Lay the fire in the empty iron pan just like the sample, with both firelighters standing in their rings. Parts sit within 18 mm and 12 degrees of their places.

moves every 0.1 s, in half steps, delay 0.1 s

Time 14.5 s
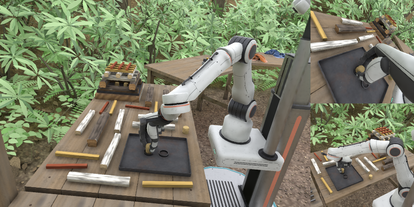C525 R502637442500600500455500589024t521544676i534588678m509589678r486560580l469559573e593538481

hold
hold
R500500500t501505499i499497499m500497499
Rt500499500i500499500m500499500
Ri500501500m500501500
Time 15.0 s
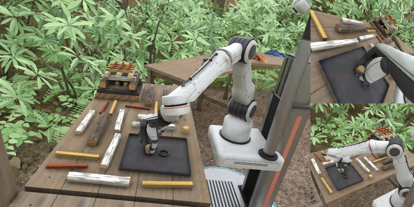C525 R502638442500600500455500589024t521543676i534588678m509589678r486560580l469559573e593539481

R503492503t500499500i500502500m500502500
R503476503t500499500i500503500m500503500
R506460505t500498500i500503500m500503500
R524454525t500492500i500509500m500508500r500500504l500499502
R545460546r500498505l501497508
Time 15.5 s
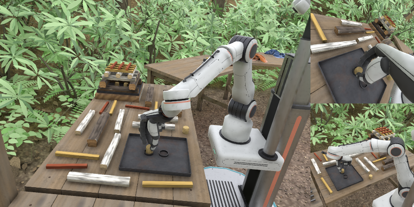C525 R503633443500600500455500589031t521540676i534592678m509593678r486560580l469559573e594538482

R561470561r500496506l500499506
R570478569r500498507l500499503
R574486574r500500506l500500502
R574490574r500501505l501500502
R575494575r500500503l501500502
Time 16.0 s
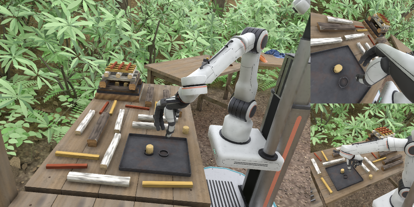C525 R520626460499600500454500589045t521534676i534599678m509600678r486557590l469556580e610530497

R574496574r500500503l500500502
R574498574l500500502
R572500573l500500502
R567504569
R559508560l501499501
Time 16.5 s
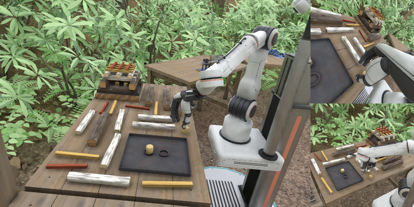C525 R539626479499600499454500589045t521534676i534599678m509600678r486557594l469556583e631529516

R545512546l501499501
R530514530
R514510514
hold
hold
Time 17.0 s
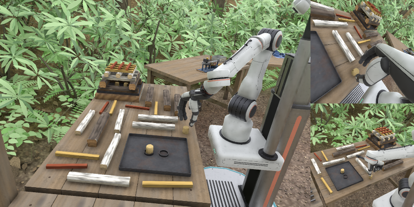C525 R548629488499600500455500589045t521534676i534599678m509600678r486557594l470555584e642532526

hold
hold
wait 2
R499502502
hold
hold
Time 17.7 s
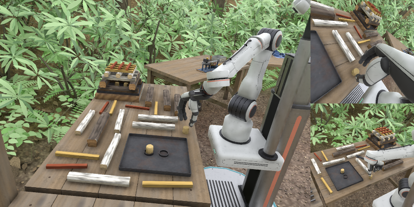C525 R548629488500600500455500589045t521534676i534599678m509600678r486557594l470555584e641532525

R502498501
R502502501
R498518499
R498534496
R500540497
R500536500
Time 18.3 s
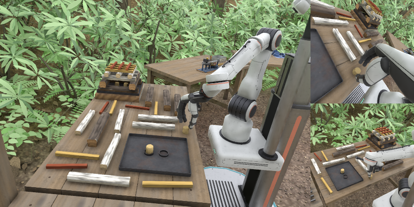C525 R548633488500600501455500589045t521534676i534599678m509600678r486557594l470555584e639531524

R500528503
R500520503
hold
R500502500
hold
